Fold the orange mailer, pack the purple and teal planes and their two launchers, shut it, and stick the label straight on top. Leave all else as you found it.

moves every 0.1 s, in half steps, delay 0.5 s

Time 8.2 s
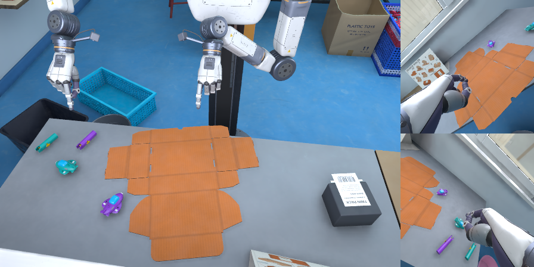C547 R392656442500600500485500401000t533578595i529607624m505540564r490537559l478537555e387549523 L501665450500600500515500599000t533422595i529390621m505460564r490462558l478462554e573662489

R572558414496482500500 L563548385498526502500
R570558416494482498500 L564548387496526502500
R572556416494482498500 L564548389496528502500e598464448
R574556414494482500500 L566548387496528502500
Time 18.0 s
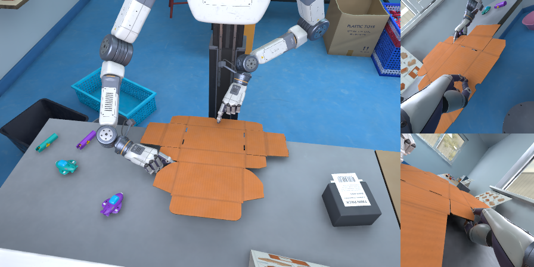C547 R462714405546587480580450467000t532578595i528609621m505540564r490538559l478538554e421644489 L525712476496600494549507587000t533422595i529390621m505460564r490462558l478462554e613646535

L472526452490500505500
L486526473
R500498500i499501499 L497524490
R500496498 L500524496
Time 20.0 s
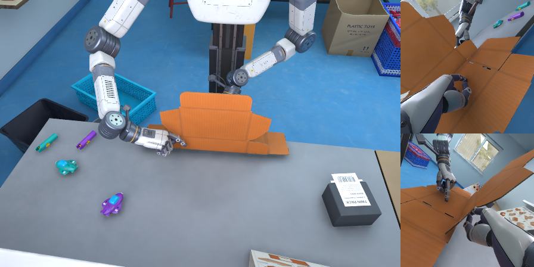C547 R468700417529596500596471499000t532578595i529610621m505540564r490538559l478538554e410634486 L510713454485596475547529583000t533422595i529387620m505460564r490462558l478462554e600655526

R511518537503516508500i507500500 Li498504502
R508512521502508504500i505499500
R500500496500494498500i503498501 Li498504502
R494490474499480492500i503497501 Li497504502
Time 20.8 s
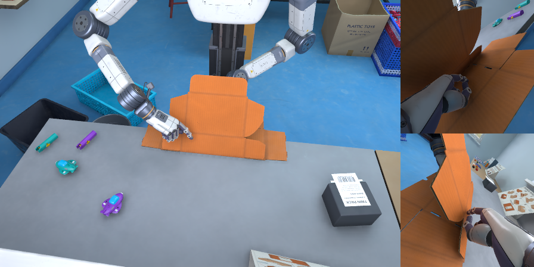C547 R471702433509600497595490472000t532578595i531614620m505540564r490538559l478538554e399627500 L510713454486596476548528583000t533422595i530391622m505460564r490462558l478462554e599655525

R485520429499476464500i500497501 Li498503501
R485526433499484464500i499498501 L504512498
R482530443500498470500 Li497503501
R478536454500518478500i497501500
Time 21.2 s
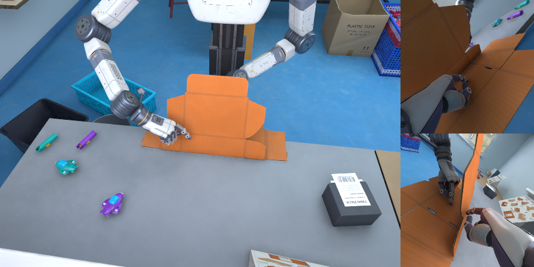C547 R470700427516599497598484485000t532578595i532612620m505540564r490538559l478538554e403629494 L510713454486596476548528583000t533422595i529391622m505460564r490462558l478462554e599655525

R477534466499528486500i498502499
R483522483500522494500i498502499
hold
hold
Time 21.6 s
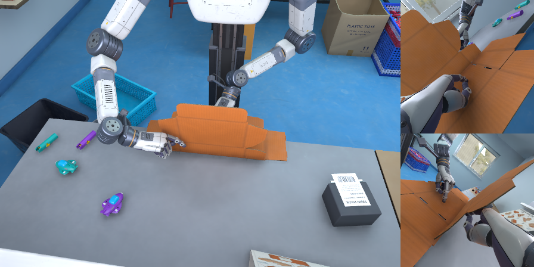C547 R467702413540592501592460504000t532578595i532608622m505540564r490538559l478538554e416636480 L510713454486596477548527583000t533422595i529391622m505460564r490462558l478462554e599655525

R500502498
hold
R484500503503496512500 Li499504501
R465498511506490528500
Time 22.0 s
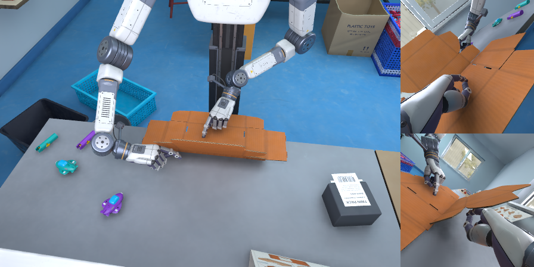C547 R464707406550586496586450493000t532578595i529609621m505540564r490538559l478538554e423638475 L510714454486596477548527583000t533422595i528390621m505460564r490462558l478462554e599655525

R449496516509486539500e452464502
R445496516511486541500 Li498505502
R445496518511486541500
R449496518509486539500
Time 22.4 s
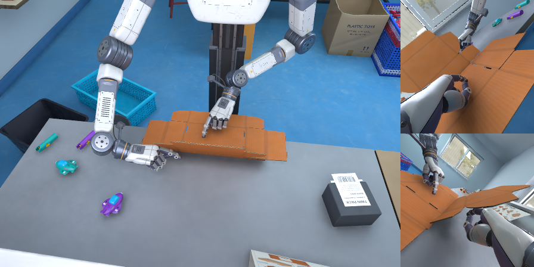C547 R464707405550587495586450492000t532578595i529610621m505540564r490538559l478538554e423639475 L510714454486596477548527583000t533422595i528390621m505460564r490462558l478462554e599655525

R462488525506490530500
R477480536503498514500
R494472551498512504500 Li498505503
R507468562494524502500
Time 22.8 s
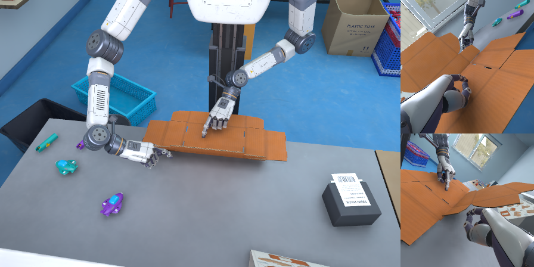C547 R455707408530595503595470497000t532578595i529610621m505540564r490538559l478538554e416633476 L510714454486596477548527584000t533422595i529390621m505460564r490462558l478462554e599655525

R519466565490530503500
R531468562490532503500e444462586 Li498504501
R544470557492538505500i501500500
R554472554493546509500 L504512498i499503501
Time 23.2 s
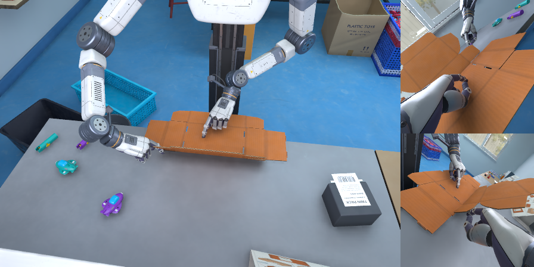C547 R447704415510599508599490501000t532578595i529610621m505540564r490538559l478538554e409628479 L510714453486596477548527584000t533422595i529390621m505460564r490462558l478462554e599655525

R560476548495552512500e476476554 Li499505502
R561480537497552514500i501501500e495502540
R560484527499552516500e510528531
R565488517502552522500e531556518
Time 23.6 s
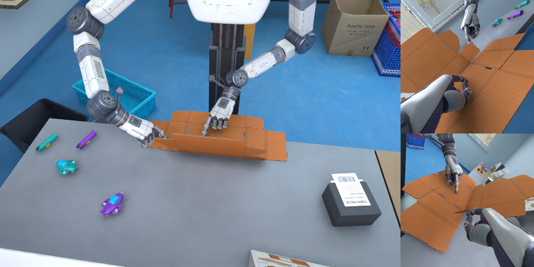C547 R450698427508600500598492482000t532578595i528609621m505540564r490538559l478538554e397623496 L510714454486596477548527583000t533422595i528390622m505460564r490462558l478462554e599655525

R567490509502554526500i501502499
R570496499504562522500
R568508493503570510500i500502499
R559520487500568500500
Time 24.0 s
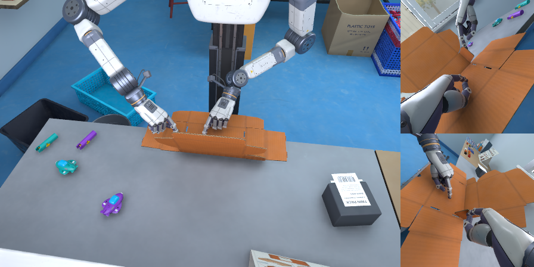C547 R461694435498600496587500451000t532578595i529609622m505540564r490538559l478538554e392618506 L510714454486596477548527584000t533422595i529390621m505460564r490462558l478462554e599655525

R551526484498560496500
R537524483498546498500 Li498505501
R527522482498536498500
R515514485498522500500
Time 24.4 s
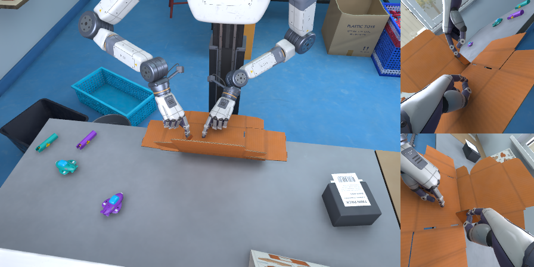C547 R474692438484599501562511423000t532578595i529609621m505540564r490538559l478538554e401631508 L510714453486596477548527584000t533422595i529390621m505460564r490462558l478462554e599655525

R507510491500510500500 Li498506502
Li498507502
hold
Li498506503
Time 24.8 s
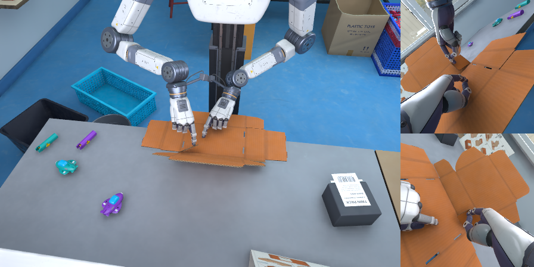C547 R483696435488599505530509405000t532578595i529610621m505540564r490538559l478538554e417646510 L510714453486596477548527584000t533422595i529390621m505460564r490462558l478462554e599655525

Li498505503
hold
hold
R488494505502488502500
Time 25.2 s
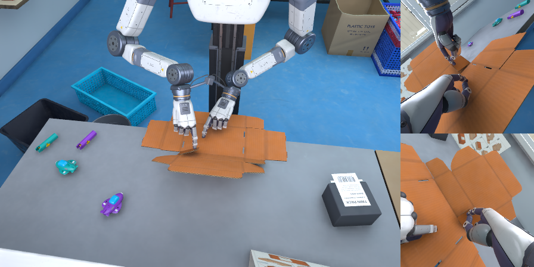C547 R484697434488599506524508403000t532578595i529611621m505540564r490538559l478538554e422650510 L510714453486596477548527584000t533422595i529391621m505460564r490462558l478462554e599655525

R471482514504466502500
R447474520504440504500i500499501
R429474517502422504500 Li497506502
R422482508500420498500
R428496500497432486500
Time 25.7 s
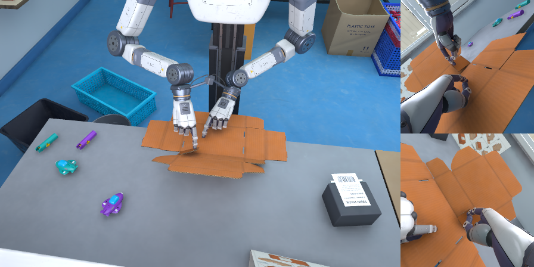C547 R484697434488599506524508403000t532578595i529611621m505540564r490538559l478538554e422650510 L510714453486596477548527584000t533422595i529390622m505460564r490462558l478462554e599655525

R435506491496446478500
R434508505498468476500i500500499
R431504537503502482500 Li498505501
R437506573505530488500 Li499505501
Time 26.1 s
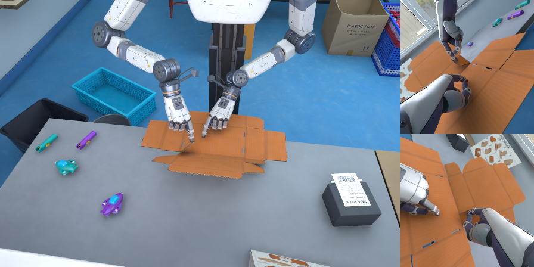C547 R476693437484599503554511417000t532578595i529610622m505540564r490538559l478538554e407638509 L510714453486596477548527583000t533422595i529390622m505460564r490462558l478462554e599655525

R461512595503542492500
R487518595500540494500 Li499506502
R505520592498538496500 Li498505502
R515522589498536496500e512498575
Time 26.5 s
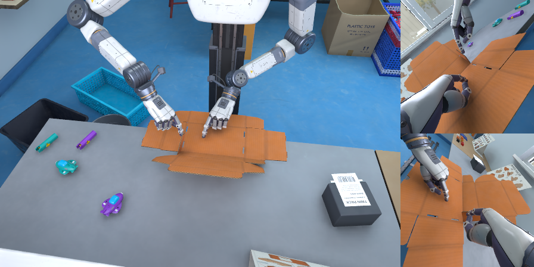C547 R465693437493600496581504441000t532578595i529610622m505540564r490538559l478538554e393619509 L510714453486596477548527583000t533422595i528391622m505460564r490462558l478462554e599655525

R519524591496536496500e518504577 Li498507503
R523528596496536496500e526510584
R527538596496536496500e550528606
R526560580496530498500 Li498506502
